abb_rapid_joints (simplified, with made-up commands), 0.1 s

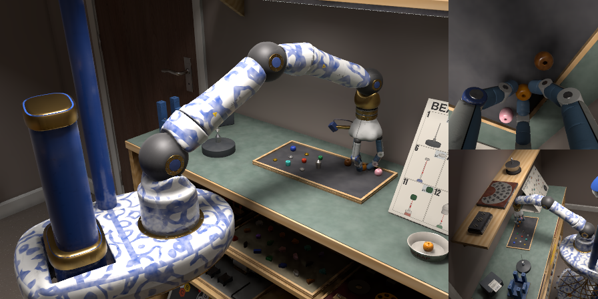R joints -9 55 -13 61 11 66 -23, 661 23 26, 0 0 -100, 94 34 0, 17, tips 0 -16 148, 14 8 148, -15 8 148. Torso joints 553. Base. Camera -231 -987 694, 37 83 -42, 90 -43 -5
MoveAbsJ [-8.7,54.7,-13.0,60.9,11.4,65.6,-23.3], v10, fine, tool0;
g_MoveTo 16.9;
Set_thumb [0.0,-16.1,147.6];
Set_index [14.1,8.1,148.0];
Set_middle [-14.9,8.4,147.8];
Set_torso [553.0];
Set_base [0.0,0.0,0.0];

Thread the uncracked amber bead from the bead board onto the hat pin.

MoveAbsJ [-8.7,54.7,-13.0,61.0,11.4,65.6,-23.3], v10, fine, tool0;
g_MoveTo 0.9;
Set_thumb [0.0,-8.6,143.1];
Set_index [4.1,2.6,141.9];
Set_middle [-4.9,3.0,141.7];
